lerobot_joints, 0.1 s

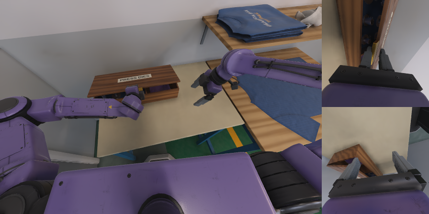R joints 158 64 26 128 -40 -67 -24, 413 -207 180, 10 35 -93, -99 10 -7, 94. L joints 86 41 82 134 -120 -112 47, 490 88 157, 84 3 -54, 53 7 84, 24. Torso joints 699. Base. Head -6 60. Camera 116 -7 608, 49 -5 -87, -10 -100 0
{"right_j1.pos": 157.7, "right_j2.pos": 63.9, "right_j3.pos": 25.9, "right_j4.pos": 128.4, "right_j5.pos": -40.0, "right_j6.pos": -67.4, "right_j7.pos": -24.5, "right_grip.pos": 100, "left_j1.pos": 86.3, "left_j2.pos": 41.4, "left_j3.pos": 82.2, "left_j4.pos": 134.3, "left_j5.pos": -119.8, "left_j6.pos": -112.1, "left_j7.pos": 46.9, "left_grip.pos": 25, "t1.pos": 698.9, "forward.pos": 0.0, "left.pos": 0.0, "turn_left.pos": 0.0, "pan.pos": -5.6, "tilt.pos": 60.2}

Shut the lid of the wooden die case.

{"right_j1.pos": 157.8, "right_j2.pos": 63.9, "right_j3.pos": 25.9, "right_j4.pos": 128.3, "right_j5.pos": -39.8, "right_j6.pos": -67.6, "right_j7.pos": -24.5, "right_grip.pos": 100, "left_j1.pos": 83.3, "left_j2.pos": 40.2, "left_j3.pos": 78.8, "left_j4.pos": 134.1, "left_j5.pos": -126.0, "left_j6.pos": -113.8, "left_j7.pos": 50.1, "left_grip.pos": 25, "t1.pos": 698.0, "forward.pos": 0.0, "left.pos": 0.0, "turn_left.pos": 0.0, "pan.pos": -5.7, "tilt.pos": 60.2}
